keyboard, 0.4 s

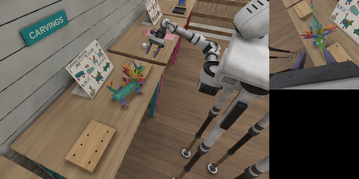R 126 627 955, -40 79 -46, -75 0 66, 56. Base. Camera 933, 1 72 69, 100 -2 0

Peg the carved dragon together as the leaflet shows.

> d11 r4 w2
